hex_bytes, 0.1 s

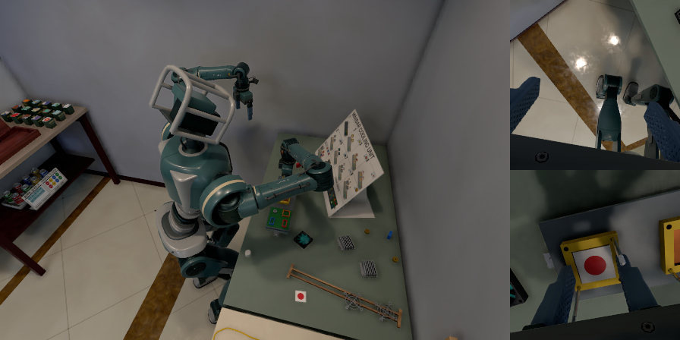R 134 952 920, 0 100 0, -24 0 -97, 44. L -73 731 1177, 0 100 0, 51 0 -86, 110. Base. Camera 1011, -2 69 72, 100 2 0

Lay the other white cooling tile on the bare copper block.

8008006F480080081D99A800800800800800800000800800800
